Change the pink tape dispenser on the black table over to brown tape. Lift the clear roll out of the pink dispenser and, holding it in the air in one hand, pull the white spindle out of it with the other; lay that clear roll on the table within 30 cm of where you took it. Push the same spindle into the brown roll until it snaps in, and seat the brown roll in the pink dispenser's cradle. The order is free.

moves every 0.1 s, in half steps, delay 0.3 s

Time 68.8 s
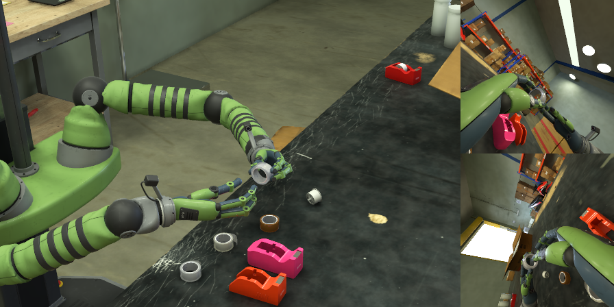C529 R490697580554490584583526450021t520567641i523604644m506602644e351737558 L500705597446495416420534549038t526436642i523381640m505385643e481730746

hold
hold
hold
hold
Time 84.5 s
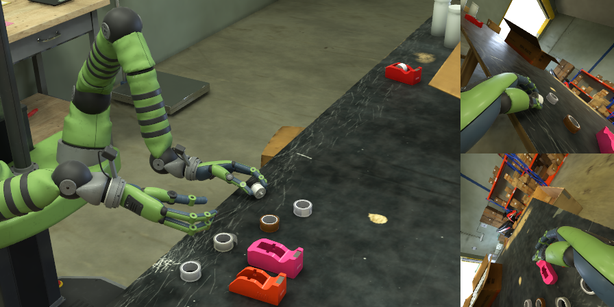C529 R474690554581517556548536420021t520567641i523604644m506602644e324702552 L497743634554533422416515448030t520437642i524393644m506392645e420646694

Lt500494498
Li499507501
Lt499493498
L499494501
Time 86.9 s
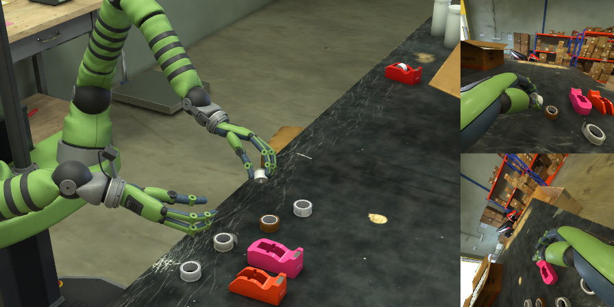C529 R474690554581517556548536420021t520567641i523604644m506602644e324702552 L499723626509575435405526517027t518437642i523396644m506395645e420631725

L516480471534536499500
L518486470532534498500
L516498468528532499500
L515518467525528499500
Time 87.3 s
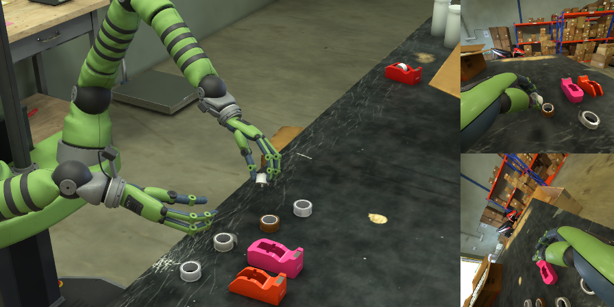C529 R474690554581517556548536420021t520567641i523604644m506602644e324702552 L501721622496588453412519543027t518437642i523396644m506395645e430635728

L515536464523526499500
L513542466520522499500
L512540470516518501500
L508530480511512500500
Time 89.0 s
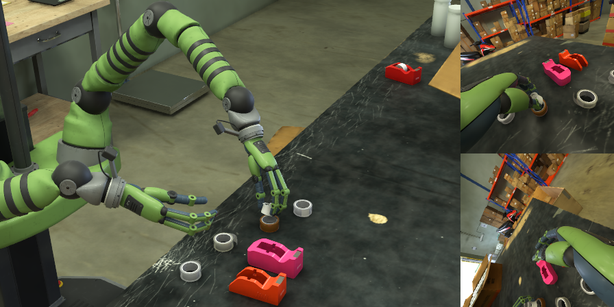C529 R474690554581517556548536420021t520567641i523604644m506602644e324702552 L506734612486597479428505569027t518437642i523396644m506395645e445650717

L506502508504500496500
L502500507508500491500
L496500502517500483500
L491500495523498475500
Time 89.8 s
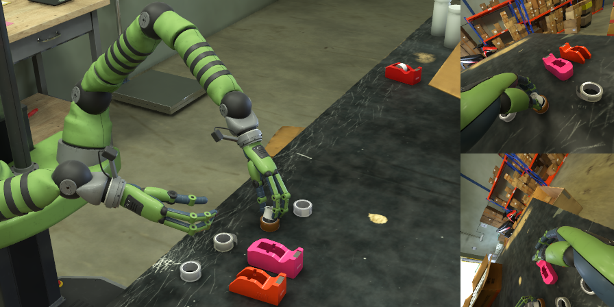C529 R474690554581517556548536420021t520567641i523604644m506602644e324702552 L507736613494599487428505569027t518437642i523396644m506395645e441649712

L494502497519498480500
hold
hold
L500498503
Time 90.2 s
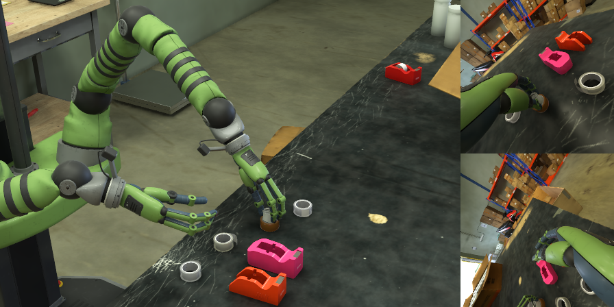C529 R474690554581517556548536420021t520567641i523604644m506602644e324702552 L506737612510599504428505569027t518437642i523396644m506395645e429647700

hold
hold
Lt500513503i500503500m500500501
Lt502513503m500500501
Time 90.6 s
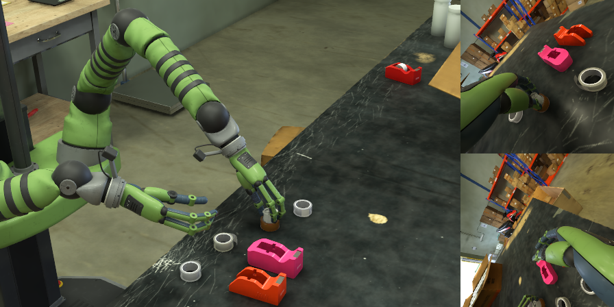C529 R474690554581517556548536420021t520567641i523604644m506602644e324702552 L506737612515598509428505569027t518437642i523396644m506395645e425648696

Lt502513503i500503500m500499500
Lt499513502m500500499
Lt497509501
Lt497505500
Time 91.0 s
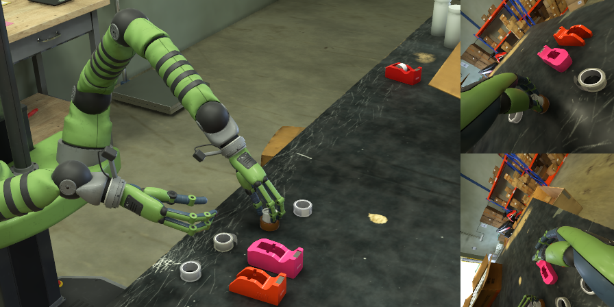C529 R474690554581517556548536420021t520567641i523604644m506602644e324702552 L506737612515598509428505569034t519446644i523399644m506395646e425648696

Lt498502500
hold
hold
Li500493499m500493499
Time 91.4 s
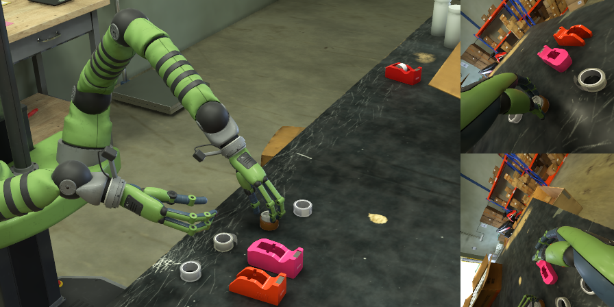C529 R474690554581517556548536420021t520567641i523604644m506602644e324702552 L506737612515598509428505569046t517458646i523399644m506395645e425648696

hold
Li500493499m500493499
Li500493499m500493499
Li500493498
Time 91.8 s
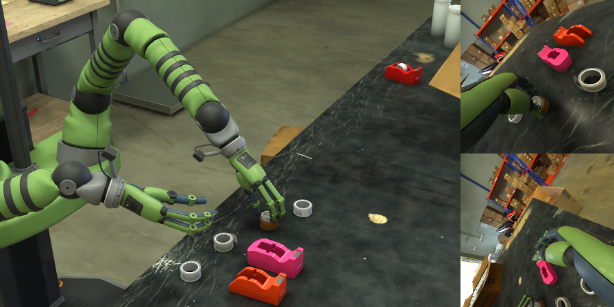C529 R474690554581517556548536420021t520567641i523604644m506602644e324702552 L506737612515598509428505569048t516459646i523398644m506394645e425648696

Li500494499m500495500
Li500495499
Lm500497501
Li500497499m500497500
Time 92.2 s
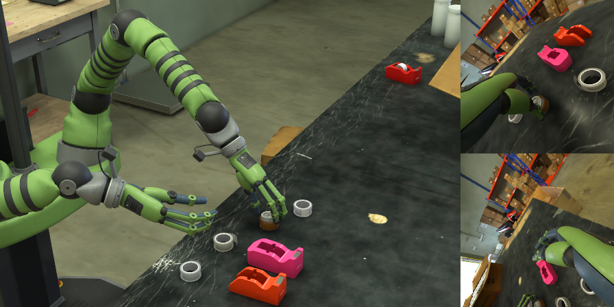C529 R474690554581517556548536420021t520567641i523604644m506602644e324702552 L506737612515598509428505569058t516459646i523388642m506384643e425648696

Li500497500
hold
Li500498500
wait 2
L500500508495500509500
L503502514489500517500
L506504520485500524500
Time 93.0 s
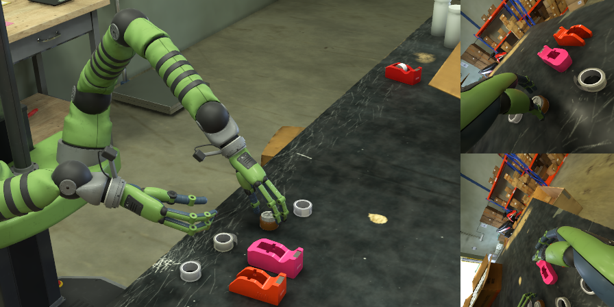C529 R474690554581517556548536420021t520567641i523604644m506602644e324702552 L506737612515598509428505569064t516459646i523380641m506379644e425648696

L506508520485500524500
L503512514489500517500
L502516507493500510500
L499512504
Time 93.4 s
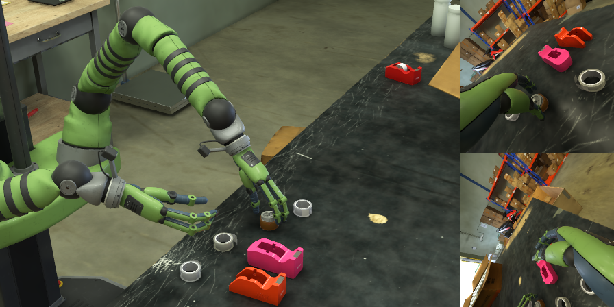C529 R474690554581517556548536420021t520567641i523604644m506602644e324702552 L506739614505600503428502569064t516459646i523380641m506379644e432648702

hold
hold
hold
L500498503
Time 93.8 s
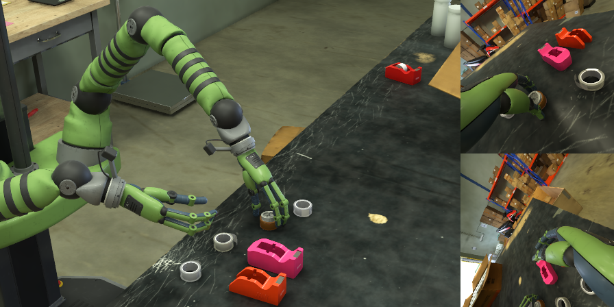C529 R474690554581517556548536420021t520567641i523604644m506602644e324702552 L506741614500600500428500569064t516459646i523380641m506379644e435649704

hold
Lt504472494i500512503m500513502
Lt505469493
Lt505470491i500511502m500511501
Lt505471487i500511502m500509500
Lt505471486i499513502m500510500
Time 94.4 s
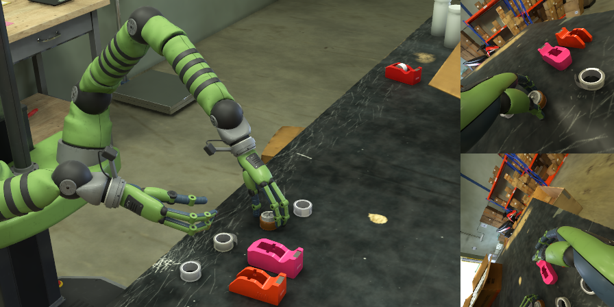C529 R474690554581517556548536420021t520567641i523604644m506602644e324702552 L506741614500600500428500569045t518445645i523386643m506386645e435649704

Lt504472487i499514503m500511500
Lt502474488i499516504m500513501
hold
Lt500475488
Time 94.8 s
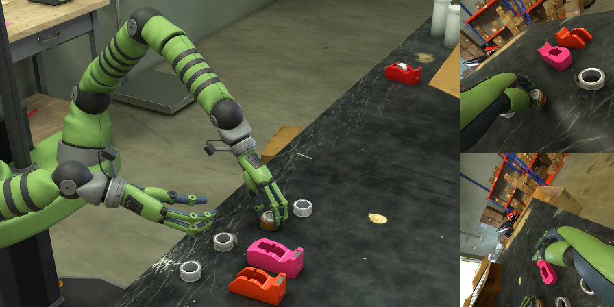C529 R474690554581517556548536420021t520567641i523604644m506602644e324702552 L506741614500600500428500569039t521438642i524383641m506385644e435649704

hold
hold
Rt498488503
hold
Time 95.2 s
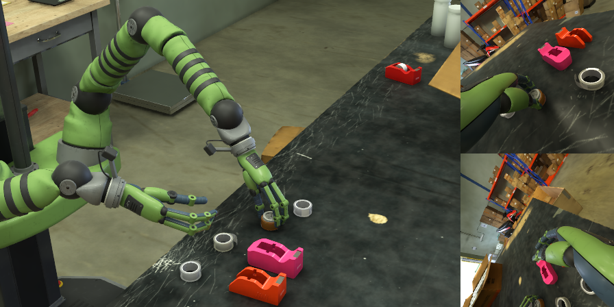C529 R474690554581517556548536420021t520567641i523604644m506602644e324702552 L506741614500600500428500569039t519438642i524383642m505385644e435649704

Rt498488503
Rt498490502
Rt498492502
Rt499494501
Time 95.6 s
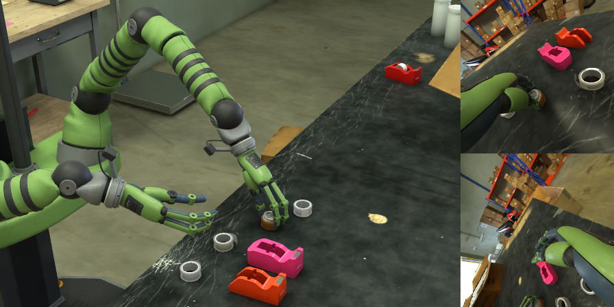C529 R474690554581517556548536420030t519558643i523604644m506602644e324702552 L506741614500600500428500569039t517438642i524384642m505385644e435649704

hold
hold
hold
R502496510502500507500 L500486503
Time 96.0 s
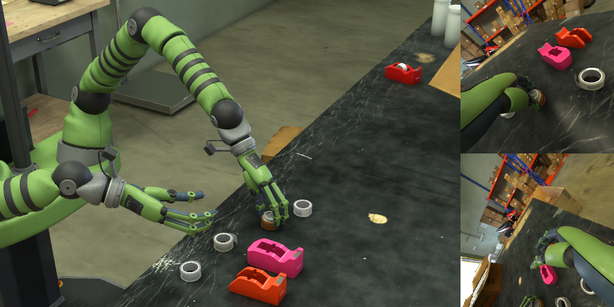C529 R474690554581517556548536420041t517547645i523604644m506602644e324702552 L506741614500600500428500569039t517438642i524384642m505385644e435649704

R505492515505498515500 L500472503
R511488524508496527500 L499454501494502503500
R515486531512496536500 L499446501489502506500
R519484538511496544500 L499448501476502513500
R519484541511498546500e577438529 L499454499465504519500
R520480543507498548500e584436536 L499460499458504524500
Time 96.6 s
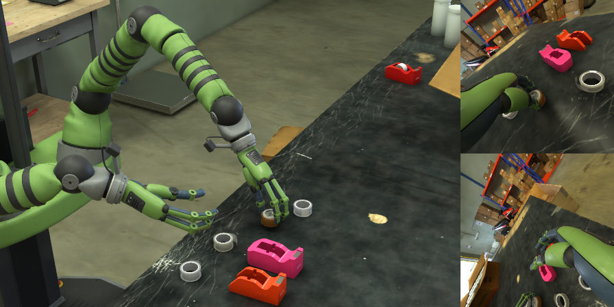C529 R474690556579521557546541421041t517547645i523604644m506602644e327699553 L506738614500600499428501569039t517438642i524384642m505385644e435648705

R521482545506500549500e590436544 L500462497455504524500
R521480548500502550500e596432553 L498464496454504525500
R523480549497506550500e598434563 L498464496454504525500
R523480552493510548500e602436569 L497466494453504527500
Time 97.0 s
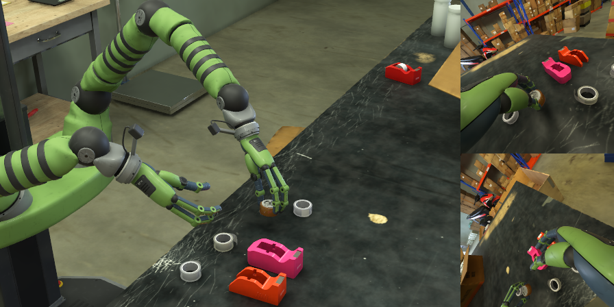C529 R477689562570538560533557425041t517547645i523604644m506602644e341686559 L505730612489597481429506570039t517438642i524384642m505385644e443648719

R524480553488512547500 L496468493453504527500
R524482556484514543500 L497468492453504527500
R524482556480516542500 L497468492453504527500
R524484559476518537500 L495468490453504527500
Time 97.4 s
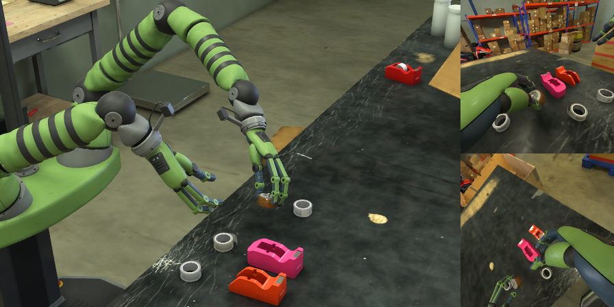C529 R480687569560555558517563424041t517547645i523604644m506602644e353678567 L504724610477589460429513570039t517438642i524384642m505385644e452652729

R523484560473520535500 L494468489453504527500
R523484563470524529500 L495468487451504525500
R523486563467526526500 L494468486451504525500
R524490562464528521500 L493468485451504525500
